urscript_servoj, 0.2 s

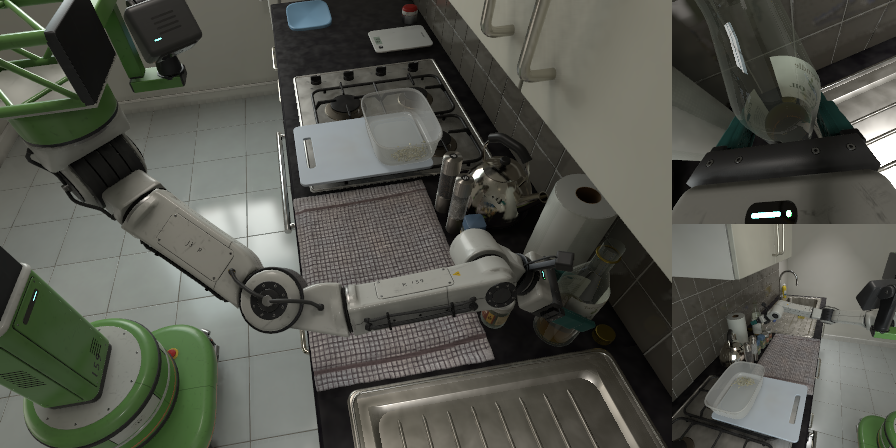R joints 48 69 -64 53 -143 40 24, 1111 -273 111, 83 -24 -50, -28 -96 0, 78. Torso joints 456. Camera 670 -588 796, 5 65 -76, 99 -15 -6
servoj([0.8323, 1.2095, -1.1122, 0.9252, -2.4927, 0.6900, 0.4129])
rq_move(43)
set_torso([0.456])

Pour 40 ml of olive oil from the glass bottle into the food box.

servoj([0.8438, 1.2513, -1.0973, 0.9646, -2.4692, 0.7481, 0.4121])
rq_move(70)
